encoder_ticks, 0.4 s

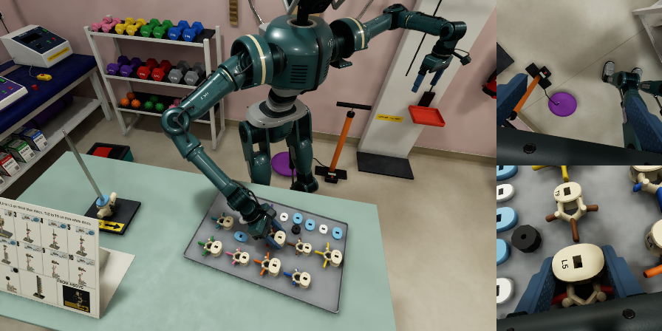R joints 33 70 -70 94 -76 17 -46, 464 -322 24, 53 46 -71, 66 -75 0, 50. L joints 61 105 -50 118 102 -96 16, 294 469 313, 1 0 -100, 0 -100 0, 110. Torso joints 445. Base. Camera 820 -665 840, -61 36 -70, 49 87 2
2420,2844,1252,3113,1188,2238,1526,50,2743,3239,1474,3385,3204,952,2233,110,445,0,0,2048

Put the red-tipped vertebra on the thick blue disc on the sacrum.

2470,2901,1247,3188,1125,2270,1633,44,2744,3239,1474,3385,3204,952,2233,110,445,0,0,2048
